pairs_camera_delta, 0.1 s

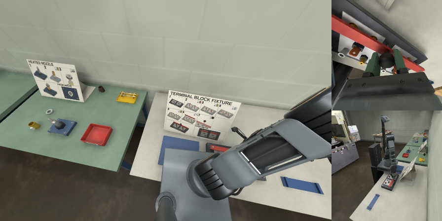R 425 234 643, 0 57 82, 83 -46 32, 35. Base. Camera 759, 0 -56 -83

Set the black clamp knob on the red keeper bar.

position x=+0 y=+0 z=+1 grip=-35
